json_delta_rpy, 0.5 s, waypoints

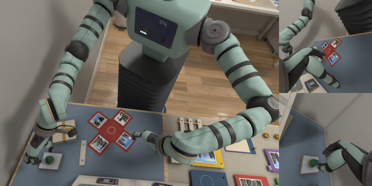R 691 -84 886, 0 -1 -100, 99 -16 0, 33, tips 13 17 104, 18 62 105, 4 63 105. L 474 204 911, 0 0 -100, 9 100 0, 81, tips 13 10 103, 18 -89 104, 3 -89 105. Base. Camera 719 220 1528, -56 -20 -80, -49 86 13

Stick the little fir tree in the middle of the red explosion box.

{"right": {"position": {"x": -0.9, "y": 0.9, "z": -61.9}, "grip": 0.43, "thumb": {"thumb_x": -0.1, "thumb_y": -0.2, "thumb_z": -0.1}, "index": {"index_x": 0.0, "index_y": 0.7, "index_z": -0.1}, "middle": {"middle_x": 0.0, "middle_y": 0.4, "middle_z": -0.1}}, "left": {"position": {"x": -0.1, "y": -0.3, "z": 0.1}, "index": {"index_x": 0.1, "index_y": 0.0, "index_z": 0.0}}}
